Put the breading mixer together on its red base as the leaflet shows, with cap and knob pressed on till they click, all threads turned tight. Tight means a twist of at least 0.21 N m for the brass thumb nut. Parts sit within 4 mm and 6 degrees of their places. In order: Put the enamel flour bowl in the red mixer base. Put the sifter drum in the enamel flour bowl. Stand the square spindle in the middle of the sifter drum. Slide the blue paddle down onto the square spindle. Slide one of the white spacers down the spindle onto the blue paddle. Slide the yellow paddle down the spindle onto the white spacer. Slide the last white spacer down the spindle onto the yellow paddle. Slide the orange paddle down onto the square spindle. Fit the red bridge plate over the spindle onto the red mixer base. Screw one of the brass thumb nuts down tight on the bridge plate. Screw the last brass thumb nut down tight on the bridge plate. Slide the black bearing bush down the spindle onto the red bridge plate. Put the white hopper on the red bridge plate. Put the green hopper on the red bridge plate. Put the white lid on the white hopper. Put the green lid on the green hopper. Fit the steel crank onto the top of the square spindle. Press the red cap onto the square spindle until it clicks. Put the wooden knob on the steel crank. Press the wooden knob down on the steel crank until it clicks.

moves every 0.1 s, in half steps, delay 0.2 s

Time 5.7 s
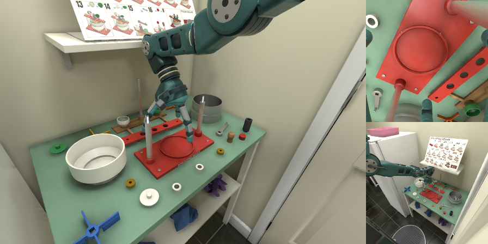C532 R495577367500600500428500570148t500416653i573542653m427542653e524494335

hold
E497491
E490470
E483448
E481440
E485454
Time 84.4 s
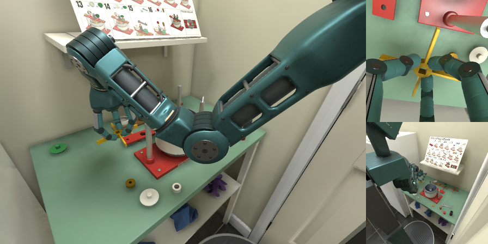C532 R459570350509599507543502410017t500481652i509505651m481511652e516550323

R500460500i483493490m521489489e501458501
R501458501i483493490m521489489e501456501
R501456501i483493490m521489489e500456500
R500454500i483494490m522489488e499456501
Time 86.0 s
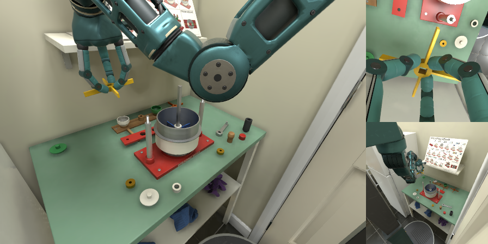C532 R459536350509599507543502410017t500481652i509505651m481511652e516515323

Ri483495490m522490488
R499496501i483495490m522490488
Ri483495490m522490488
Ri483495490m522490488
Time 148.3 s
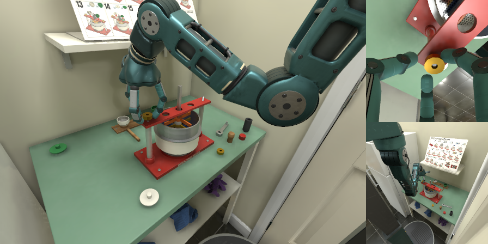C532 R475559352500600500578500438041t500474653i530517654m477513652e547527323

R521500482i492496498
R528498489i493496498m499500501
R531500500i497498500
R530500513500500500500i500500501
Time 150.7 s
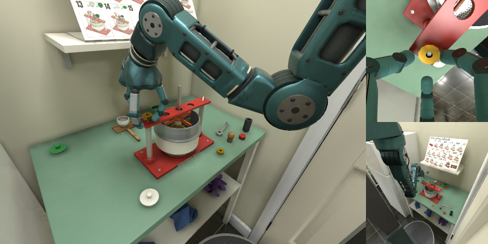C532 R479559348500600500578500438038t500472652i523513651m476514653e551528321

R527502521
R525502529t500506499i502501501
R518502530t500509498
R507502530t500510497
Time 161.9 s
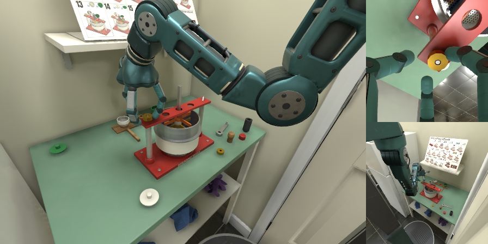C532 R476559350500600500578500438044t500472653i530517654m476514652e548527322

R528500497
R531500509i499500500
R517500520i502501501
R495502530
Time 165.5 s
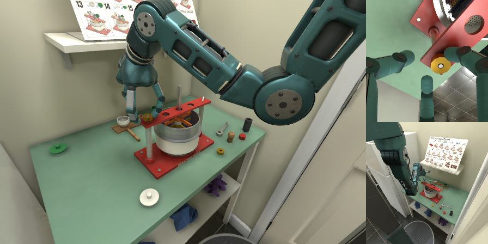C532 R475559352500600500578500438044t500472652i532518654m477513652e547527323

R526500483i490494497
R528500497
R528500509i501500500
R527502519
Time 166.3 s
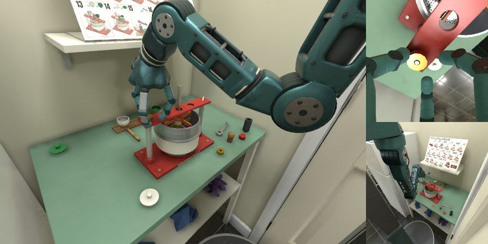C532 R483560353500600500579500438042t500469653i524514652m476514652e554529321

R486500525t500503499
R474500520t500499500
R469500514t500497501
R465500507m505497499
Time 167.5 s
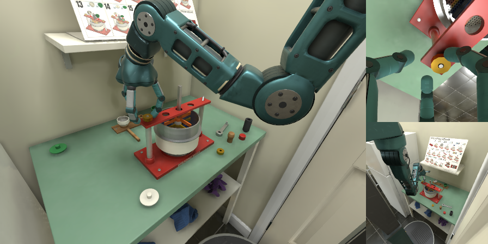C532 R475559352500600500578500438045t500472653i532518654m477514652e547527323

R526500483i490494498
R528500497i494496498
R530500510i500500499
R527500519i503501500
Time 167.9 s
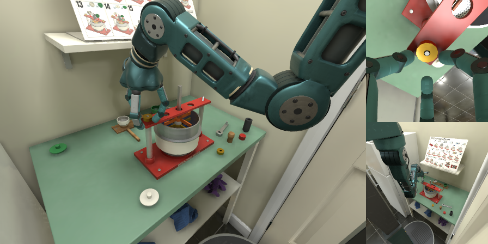C532 R479560348500600500578500438037t500471653i522512652m476514652e552528321

R527502527t500503499
R524502533t500506498
R515502533t500509498
R501500530t500509498
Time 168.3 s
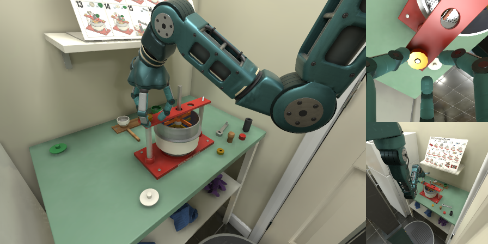C532 R483560352500600500579500438042t500466654i524514652m476514652e554529321

R486500525
R474500517t500499500
R467500512
R463498508
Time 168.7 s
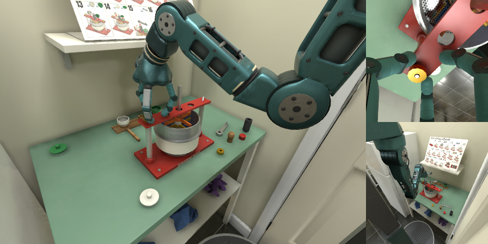C532 R482560357500600499579499438041t500474652i524514652m472516653e551528323

R465500501t500499500m507496498
R472500491m509495498
R480500480t500499500
R492498472m502499500
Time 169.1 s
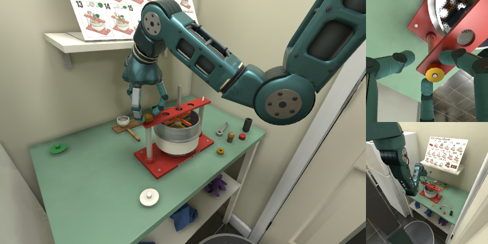C532 R475560357500600500578500438039t500472652i524514652m475514652e546527324

R499498467m499501500
R507500465m498501501
R514502466i494496499
R520500472i491495498
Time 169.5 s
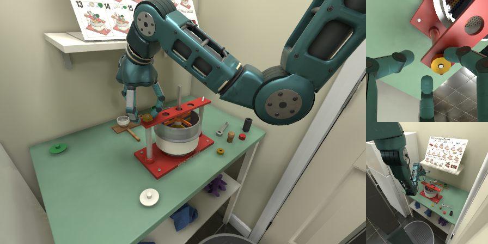C532 R475560352500600500579500438045t500471652i532518654m477514652e547527323

R524500482i491495498
R528500497i493496498
R530500510i499500500
R517500520i502501500
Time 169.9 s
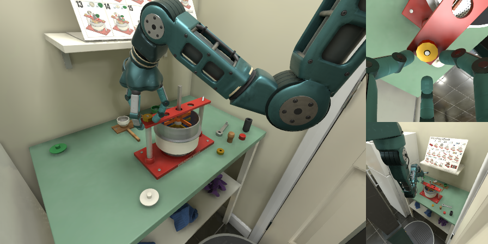C532 R479560348500600500578500438038t500471652i522513652m476514653e552528321

R497502531
R487502530t500506499
R489498517
Rt500501500
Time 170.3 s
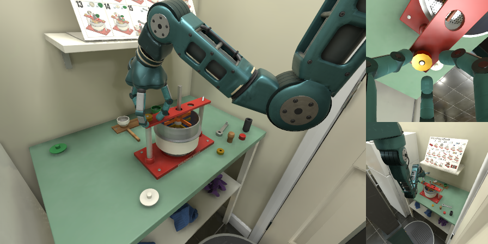C532 R479560353500600500578500438039t500472652i524514652m476514653e551528322

hold
Rt500499500
hold
Rt500503500i499499501m503498500
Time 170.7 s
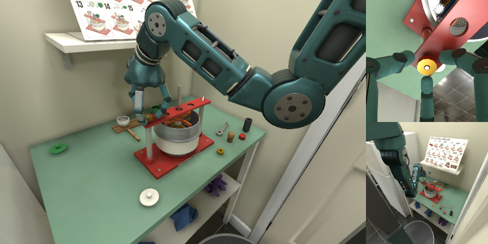C532 R479559353500600500578500438039t500472652i524514652m476514653e550528322

Rt500505500i497498500m505497499
Ri496498500m505497500
Rt500505500i496497500m505497500
Rt500505500i496498500m504498500
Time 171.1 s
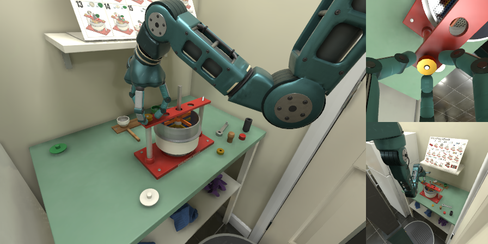C532 R479559354500600500578500438032t500476652i522513652m480512652e550528322

Rt500505500i496498500m505497500
R500500500t500500501i496498500m500500499
Rt500499500i498499500
Rt500510496i490494495m512493494
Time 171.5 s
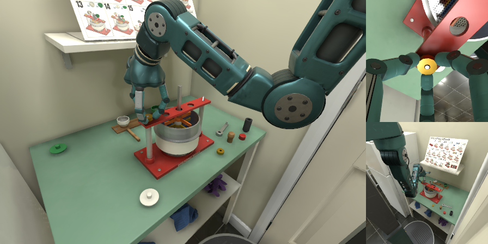C532 R479559353500600500578500438025t500479653i518511653m482510653e550528322

Rt500517492i482489489m521488489
Rt500518491i480489488m522487488
R500502500500502500500t500518491i479488487m522487487
R500502500500504500500t500520490i477487485m525486485
R501502499500506500500t500522488i474485483m527484482
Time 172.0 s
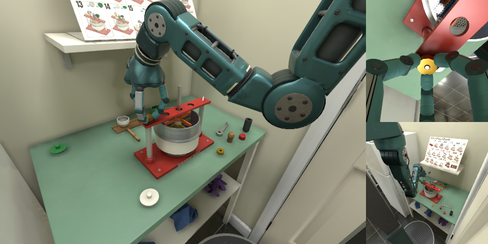C532 R479560353500600500578500438021t500481652i517510652m483510652e550528322

R500502500500506500500t500523487i473485482m528483481
R500502500500506500500
R500500500501506499500
hold
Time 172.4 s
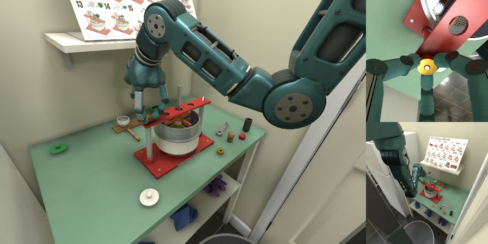C532 R479560353500600500576500435021t500482652i517510652m484509652e550528322

R500502500500506500500
R500500500500510500500
R500500500500512500500
R500502500500514500500
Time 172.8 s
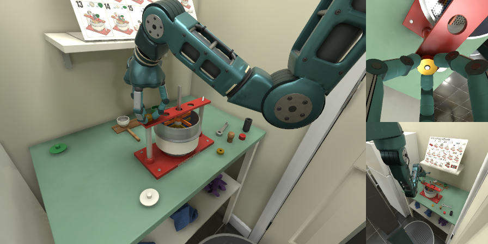C532 R479560353500600500573500432021t500482652i516510652m484509652e549528322

R500500500500514500500
R500500500500514500500
R500500500500516500500
R500500500500524500500
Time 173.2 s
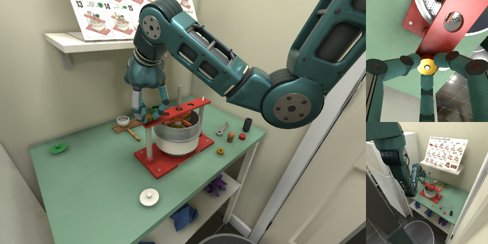C532 R479560353500600500567500425021t500482652i517510652m484509652e549528322

R500500500500532500500
R500502500500528500500
R500500500500520500500
R500500500500498500500
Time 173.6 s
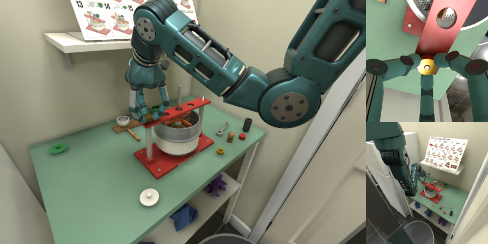C532 R479560353500600500552500415021t500482652i517510652m484509652e547527322

hold
R500500500500496500500
hold
hold
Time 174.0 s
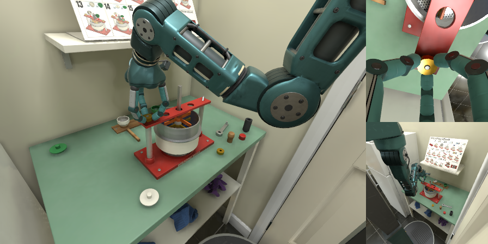C532 R479560353500600500554500416021t500482652i517510652m484509652e547527322

R500502500500504500500
R500502500500510500500m527483482
R501502499500518500500
R500502500500526500500
R501502499500530500500
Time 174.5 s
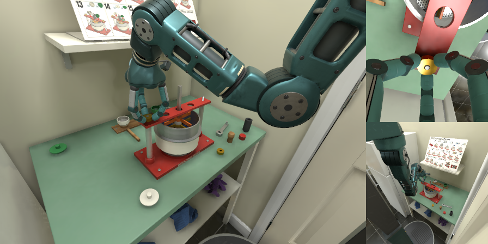C532 R479560353500600500549500413021t500482652i517510652m484509652e547527322

R501502499500530500500
R501502499500520500500
hold
hold
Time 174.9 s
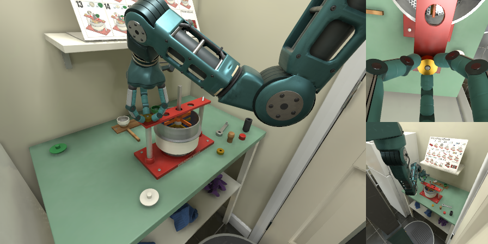C532 R479560354499600500532500405021t500482652i517510652m483510652e545527322

Rt500517491i479488487m522487487
R500500500t500506498i492496497m508495497
Rt500499500i501500500m499500500
R500498500t500499500
R500484500t500499499i501501499m499501499
R503470500t500499499i502501499m499501499
R516470499500504500500t500495500i505503500m495503500
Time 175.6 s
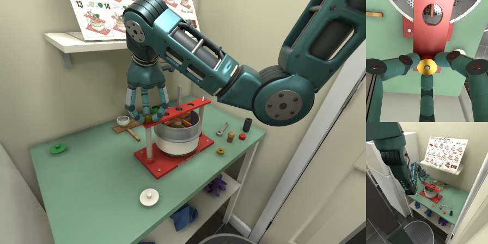C532 R479559353500600500532500405025t500479652i518511652m481511653e544527322

R534482495497510500500t500490501i508504501m492505501
R562496489496516499500
R585506487496522499500
R599516490496526499500
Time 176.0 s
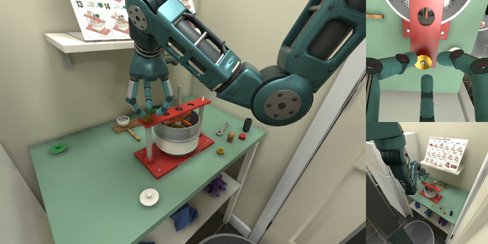C532 R484554353499600499527499404039t500472652i524514652m476514652e547527322

R603524494494528497500
R602532504493528496500
R597540514494528494500
R593546526494528494500
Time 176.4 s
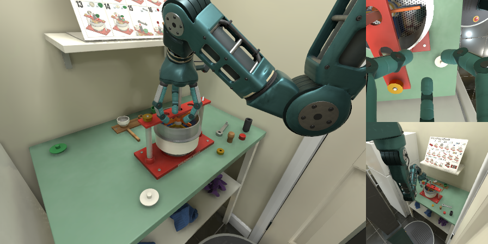C532 R507559351500600495506495400044t500470653i526515652m473515653e564529317

R587550535496526496500
R583554542497526494500
R577556545500526494500
R569562547504524496500
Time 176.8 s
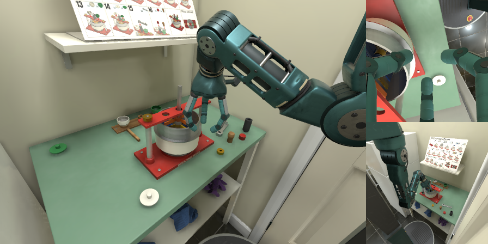C532 R523568356501600491489491401044t500469653i526515652m473515653e575528310

R558566547510522499500
R543564541511520500500
R531556534513518502500
R520546526510514502500
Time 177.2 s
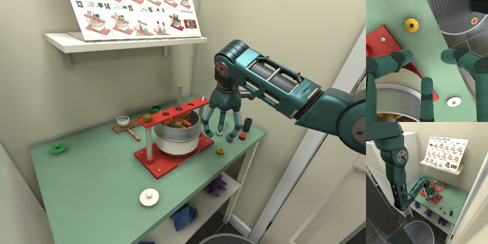C532 R537581366501600493471494404044t500469653i526515652m473515653e576527304

R514532517508510500500
R507518510
R503506503
hold
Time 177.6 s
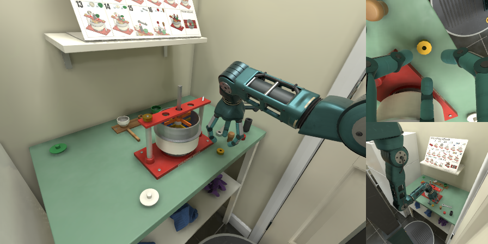C532 R541590371500600499462499407044t500469653i526515652m473515653e575527303

R500498500501500501500
R500500500
hold
R500504500
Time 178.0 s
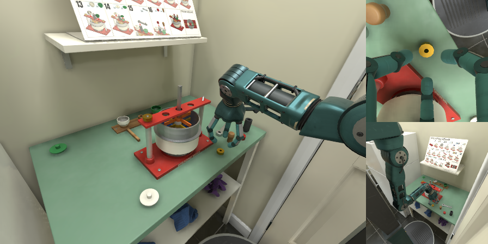C532 R541590371500600500462500407044t500469653i526515652m473515653e576527303

R499520501
R499540501
R500550500
R500548500
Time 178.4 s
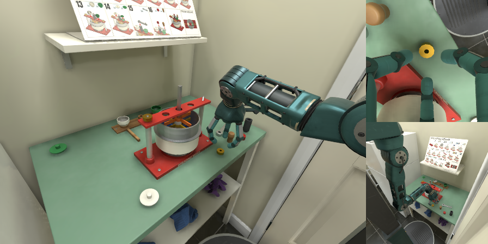C532 R541593371500600500462500407044t500469653i526515652m473515653e575527303

R500540500
R500530500
R500518500
hold
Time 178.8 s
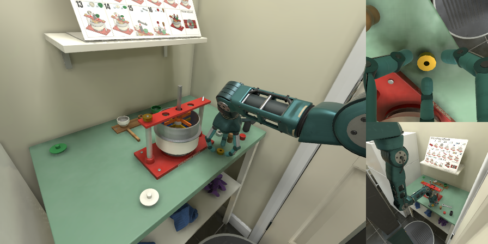C532 R541602371500600500462500407044t500469653i526515652m473515653e574528305

hold
hold
Rt500505500i496498500m505497500
hold
Rt500505500i496498500m505497500
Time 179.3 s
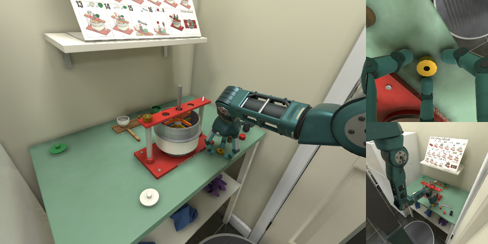C532 R541604371500600500462500407042t500471653i526515652m474515653e574528305

Rt500505500i496498500m505497500
Rt500505500i496498500m505497500
Rt500505500i496498500m505497500
Rt500505500i496498500m505497500
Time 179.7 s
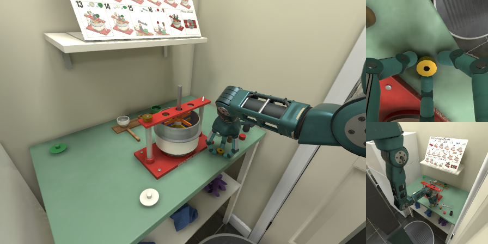C532 R541604371500600500462500407028t500478653i520512652m481511653e574528305

Rt500501500i496498500m501500500
Ri498499500m500500499
Rt500506497i494497497m508495496
Rt500512495i489493494m514492493
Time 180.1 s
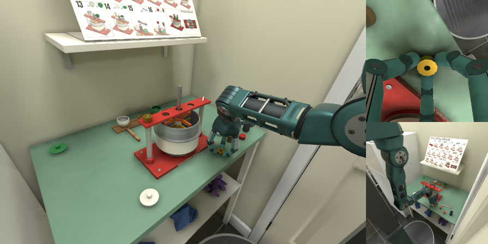C532 R541604371500600500462500407025t500479653i518510653m482510653e574528305

hold
R499490501t500510496
R499472501
R499452504499496499500
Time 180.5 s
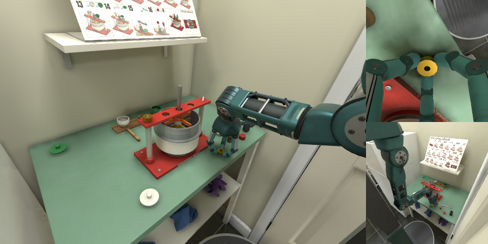C532 R541603371500600500462500407022t500481652i517510652m483510652e574528305

R497434511497492497500
R494420523496486499500
R491410531496480499500t500510495i489493494m513492493
R490404532496476499500
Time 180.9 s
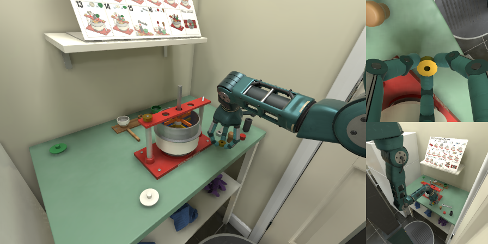C532 R541590373501600499467499405022t500481652i517510652m483510652e574528305

R487402530496472499500
R481404530497468500500t500511496i488493494m514491493
R471408534499466501500t500512495i487493493
R463416536500466503500
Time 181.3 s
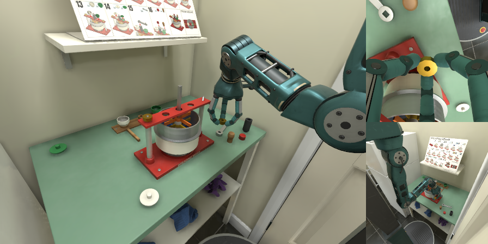C532 R538570380502600497487497401022t500481652i517510652m483510652e569529310

R454424542503468503500m515491493
R452442542503470503500
R452462539501474501500
R459480532501480501500
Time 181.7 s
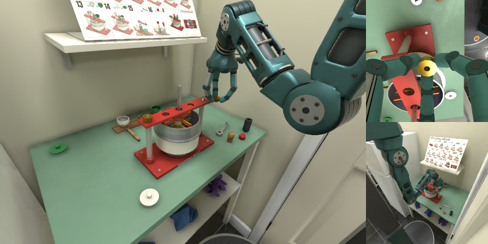C532 R529554388500600499510498401022t500481652i517510652m483510653e561529323

R467492524501486501500
R477498514501492501500
R490500507501496501500
R499500501
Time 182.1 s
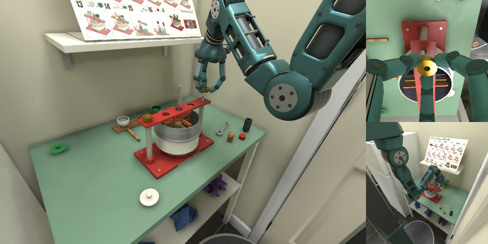C532 R522552394500600499522499402022t500481652i517510652m483510653e556528329

hold
hold
R500502500
R500508500
R500512500
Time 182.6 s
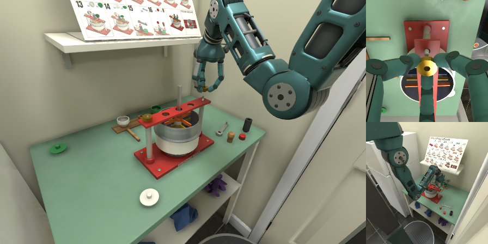C532 R521552394500600500522500403022t500481652i517510652m483510653e556528329

R500512500501500501500m515490492
R500510500
R500510500m515490492
R500512500m514490492
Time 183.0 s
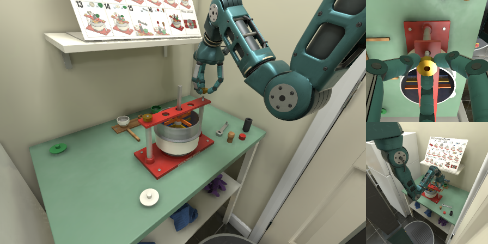C532 R521554394499600500522500402022t500481652i517510652m483510653e557528328

R500512500m514490492
R500512500m514490492
R500512500m515490492
R501512499m514490492
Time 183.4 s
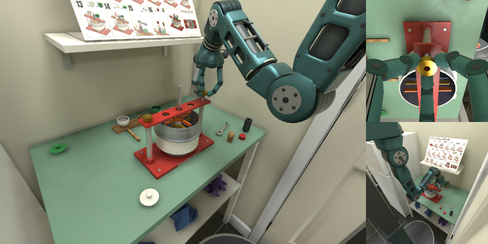C532 R521556394499600500522500402022t500481652i517510652m483510653e558528327

R500510500m514490492
R500508500m514490492
R500504500m514490492
Rm514490492
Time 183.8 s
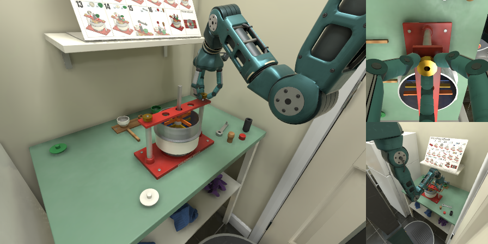C532 R521559394499600500522500402022t500481652i517510652m484510653e558529326

Ri487492493m515490491
Rm515490491
Rt500506497i493496497m508495496
Rt500501500i499500500m500500501
R500500500500500497500t500499500i501500500m499500500
R500500500t500499500i501501500m499501500
R494500500t500498499i502501499m498501499
